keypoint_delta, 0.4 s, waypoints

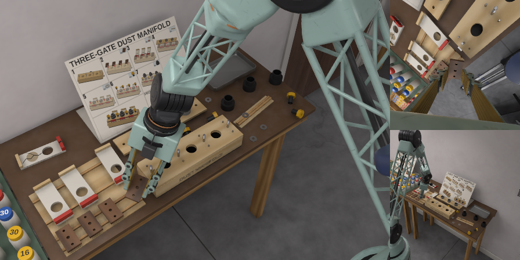R -148 989 622, -31 94 -14, 92 26 -29, 43. Camera 1117, 1 77 64, 100 -1 0

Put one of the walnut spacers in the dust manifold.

R585477621558518459550497506
